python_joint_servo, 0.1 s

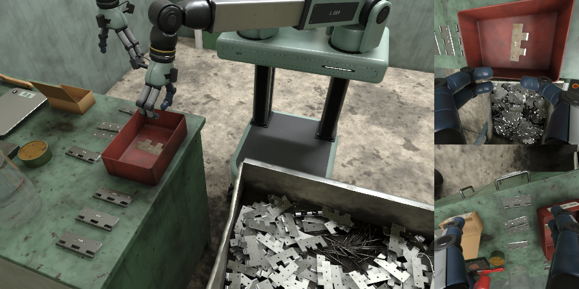R joints 35 111 134 0 -109 -114, 478 -475 561, 3 -2 -100, 21 98 -1, 126, tips 0 -75 146, 12 74 147, -12 74 147. L joints -37 102 265 -3 -86 32, 648 -266 518, 26 -12 -96, -96 6 -27, 37, tips 0 27 129, 12 -26 131, -12 -26 131. Torso joints 502. Camera 1199 132 1054, -65 -28 -71, -35 93 -4
right.servo_j([0.618, 1.938, 0.134, 0.001, -1.905, -1.982])
right.gripper.move(0.126)
right.move_thumb(0.000, -0.075, 0.146)
right.move_index(0.012, 0.074, 0.147)
right.move_middle(-0.012, 0.074, 0.147)
left.servo_j([-0.648, 1.785, 0.265, -0.058, -1.497, 0.566])
left.gripper.move(0.037)
left.move_thumb(0.000, 0.027, 0.129)
left.move_index(0.012, -0.026, 0.131)
left.move_middle(-0.012, -0.026, 0.131)
torso.move(0.502)

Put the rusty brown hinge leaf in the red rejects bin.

finish()
